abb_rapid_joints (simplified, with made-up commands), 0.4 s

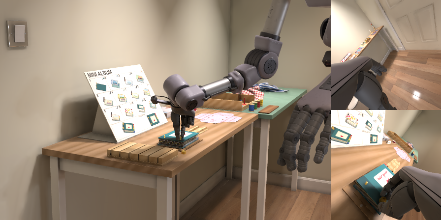R joints 7 6 69 -23 -102 131, 342 -423 51, -3 -3 -100, -68 -73 5, 12, tips 15 31 124, 21 58 126, 5 58 125, -12 42 57, -27 39 51. L joints 22 23 85 23 -71 -2, 593 425 239, 0 0 -100, -100 0 0, 96, tips 15 12 123, 26 -105 124, 5 -106 125, -16 -106 122, -40 -102 103. Torso joints 770. Base. Camera 1124 891 439, -47 -86 -19, -88 48 1
T_ROB_R: MoveAbsJ [6.9,6.2,68.7,-23.3,-102.4,131.1], v10, fine, tool0;
T_ROB_R: g_MoveTo 12.3;
T_ROB_R: Set_thumb [14.7,30.8,124.2];
T_ROB_R: Set_index [21.4,58.3,126.0];
T_ROB_R: Set_middle [5.0,57.9,125.4];
T_ROB_R: Set_ring [-11.7,41.8,56.6];
T_ROB_R: Set_little [-27.5,38.9,51.1];
T_ROB_L: MoveAbsJ [22.1,22.6,85.1,23.2,-70.6,-2.0], v10, fine, tool0;
T_ROB_L: g_MoveTo 96.0;
T_ROB_L: Set_thumb [15.0,12.0,123.1];
T_ROB_L: Set_index [25.9,-105.4,124.4];
T_ROB_L: Set_middle [5.0,-106.2,125.3];
T_ROB_L: Set_ring [-16.1,-106.3,121.7];
T_ROB_L: Set_little [-39.7,-102.0,103.2];
Set_torso [769.6];
Set_base [0.0,0.0,0.0];

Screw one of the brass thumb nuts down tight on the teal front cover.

T_ROB_R: MoveAbsJ [-11.0,6.3,86.2,-35.0,-71.6,91.2], v200, fine, tool0;
T_ROB_R: g_MoveTo 23.7;
T_ROB_R: Set_thumb [14.7,27.3,124.3];
T_ROB_R: Set_index [22.6,65.9,124.7];
T_ROB_R: Set_middle [5.0,66.1,124.3];
T_ROB_R: Set_ring [-11.7,39.8,62.8];
T_ROB_R: Set_little [-27.5,37.9,56.2];
Set_base [0.0,-0.3,0.0];
